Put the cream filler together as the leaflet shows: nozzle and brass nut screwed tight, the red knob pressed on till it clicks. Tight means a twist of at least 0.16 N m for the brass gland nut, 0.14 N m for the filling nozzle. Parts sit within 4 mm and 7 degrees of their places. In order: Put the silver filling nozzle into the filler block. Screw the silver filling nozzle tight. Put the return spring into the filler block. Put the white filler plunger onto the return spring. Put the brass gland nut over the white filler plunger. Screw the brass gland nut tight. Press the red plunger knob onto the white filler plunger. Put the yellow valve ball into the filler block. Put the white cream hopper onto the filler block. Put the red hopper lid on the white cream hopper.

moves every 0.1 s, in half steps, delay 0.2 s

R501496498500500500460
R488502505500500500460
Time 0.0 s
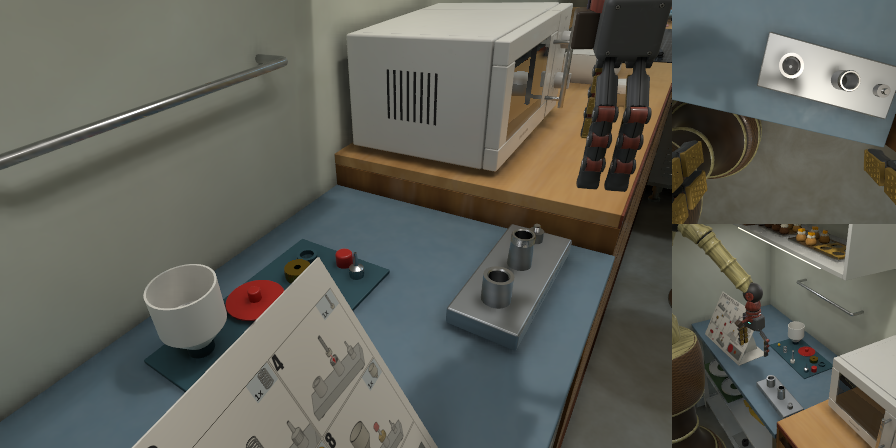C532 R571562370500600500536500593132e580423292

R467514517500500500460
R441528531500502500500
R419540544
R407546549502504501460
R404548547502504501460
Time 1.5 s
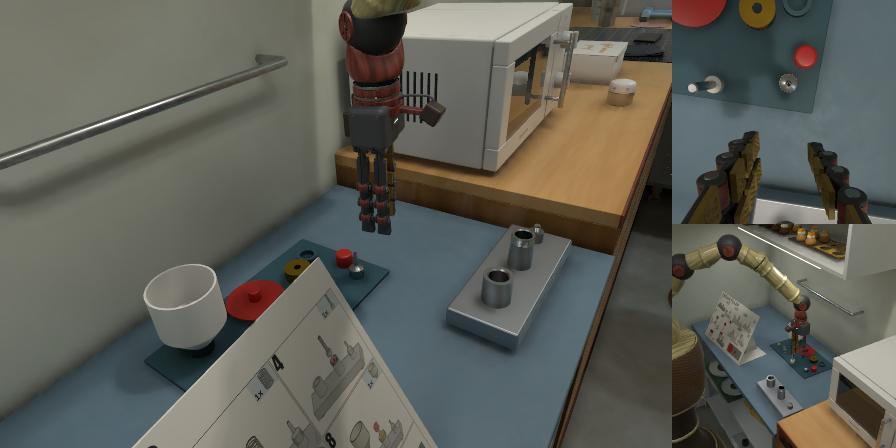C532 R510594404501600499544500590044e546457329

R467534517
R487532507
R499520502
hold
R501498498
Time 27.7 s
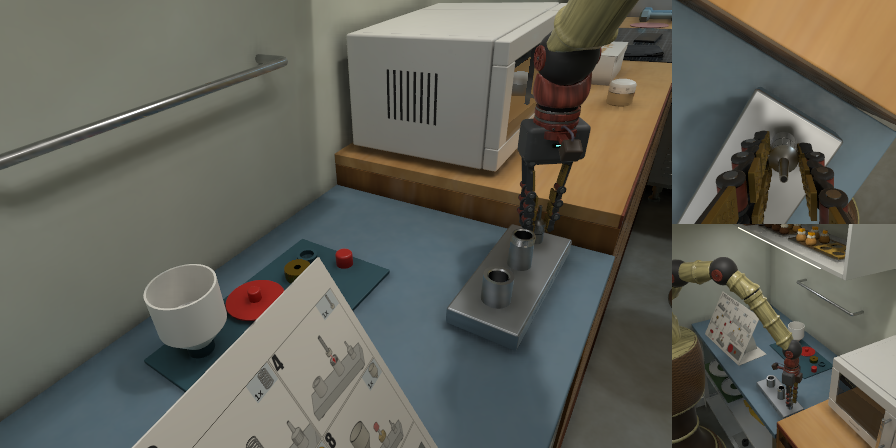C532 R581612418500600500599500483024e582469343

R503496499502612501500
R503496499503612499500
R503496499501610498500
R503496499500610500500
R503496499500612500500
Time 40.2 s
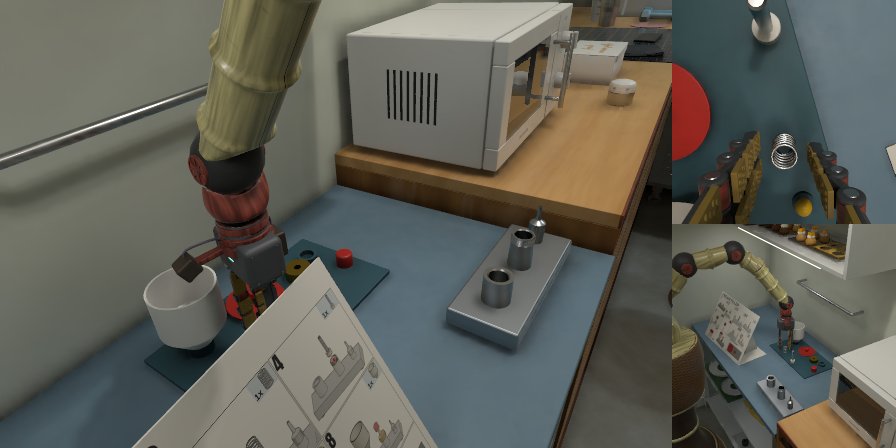C532 R467619367500600500562500422040e517472317

hold
hold
hold
R504492497
R504478497
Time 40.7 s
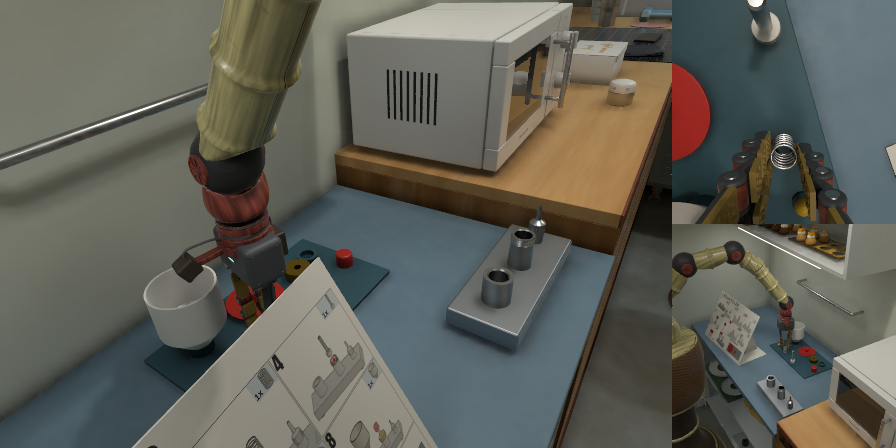C532 R467619367500600500562500422023e517472317

R509464500500496500500
R531456505500488500500
R561456509500480500500
R588454514500468500500
R603452519500456500500
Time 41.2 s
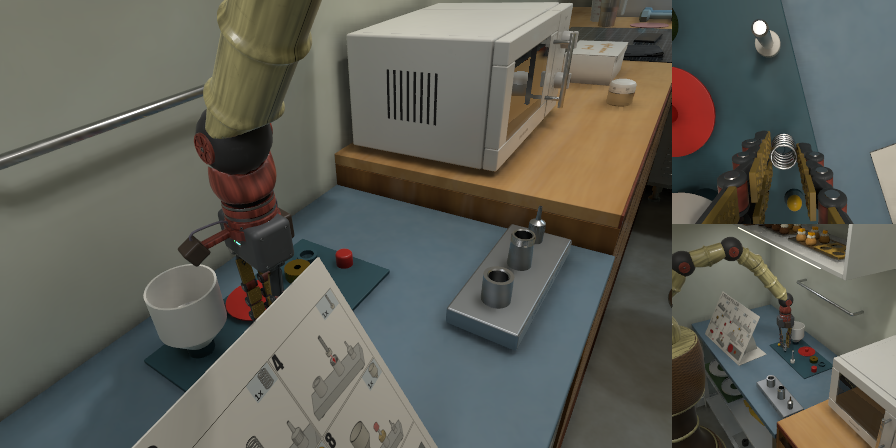C532 R472612368500600500567500426023e521467316

R610454523498448499500
R610458523499444497500
R608464526499440497500
R607468533501438498500
R605474541501436498500
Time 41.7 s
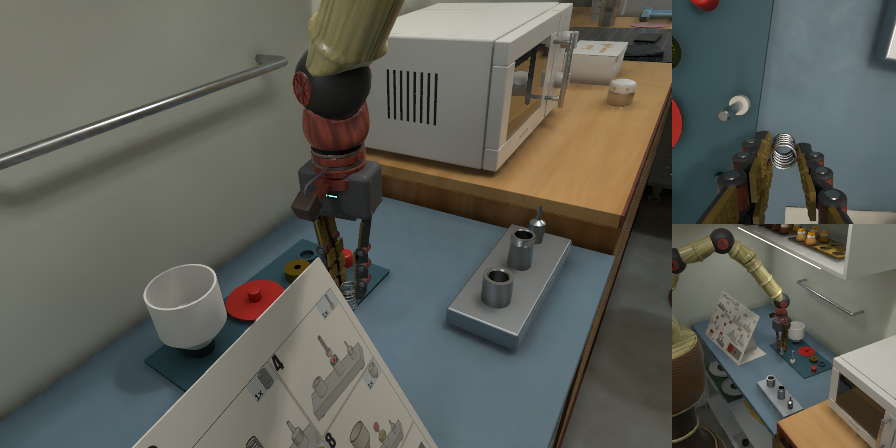C532 R500601373499600500593501462023e538454316

R603480544501436498500
R601480545501436498500
R602478541502436496500
R607474542502438496500
R609474542501438498500
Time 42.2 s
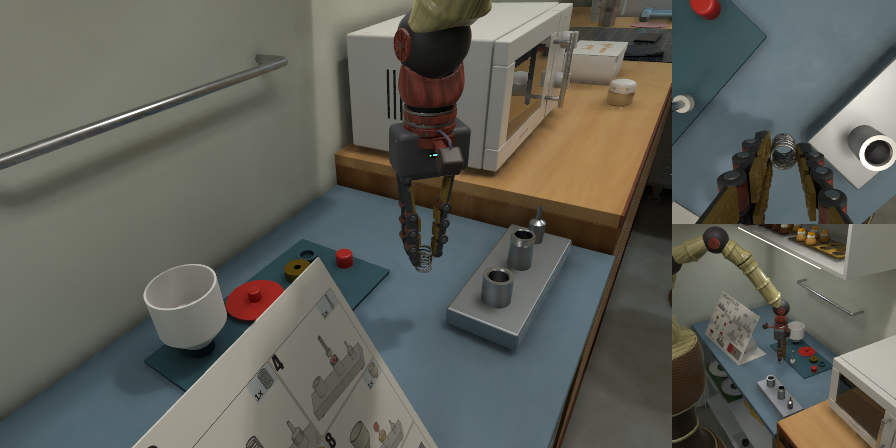C532 R528596384499600500598501521023e554448319

R609478547501442498500
R605482550501448498500
R594486544499458497500
R582490538501468498500
R562496528501478498500
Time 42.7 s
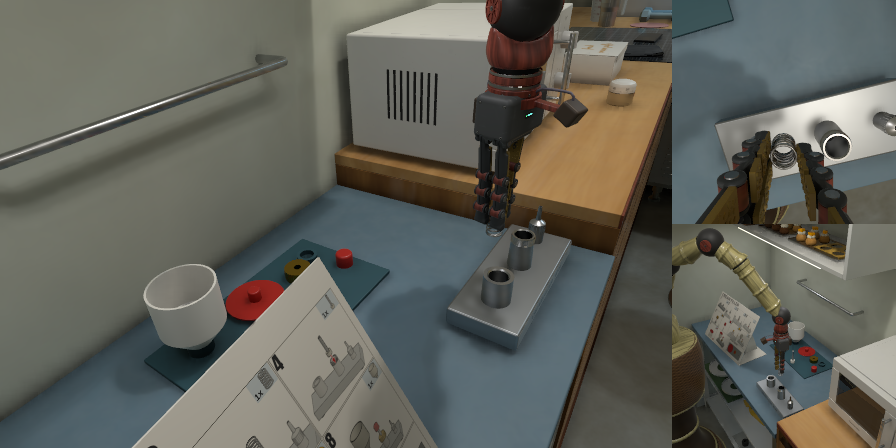C532 R557590396499600500574501568023e569446323

R542504519501486498500
R522516509501492498500
R506524501
R499516497
R499502497
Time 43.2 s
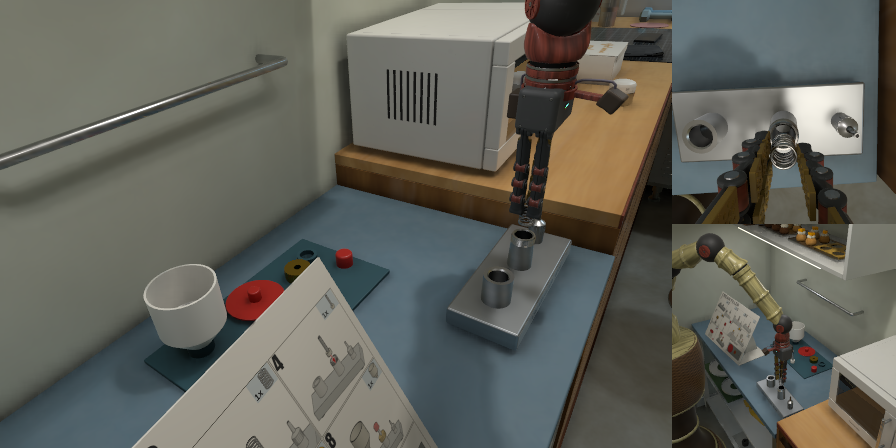C532 R569593402499600499562501578023e576449327

hold
hold
hold
R501500498
R499502497
